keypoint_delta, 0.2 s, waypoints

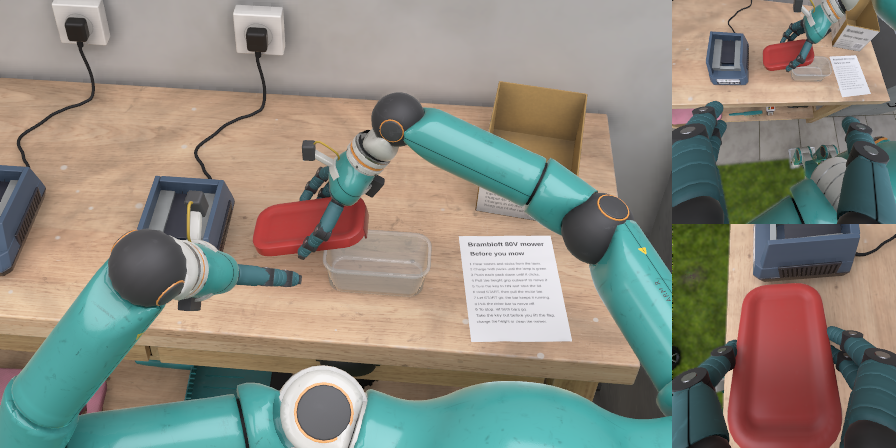R -47 1060 995, -53 85 -1, 8 7 99, 91, tips 0 -56 146, 12 53 146, -12 51 147. L -131 869 737, 21 76 61, 97 -10 -21, 126, tips 0 75 145, 12 -74 147, -12 -74 147. Camera 2047, -1 73 68, 100 1 0

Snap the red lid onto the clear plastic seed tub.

R551507495487490514487491484t500531498i500475498m500477498 L500500500501500500501500500
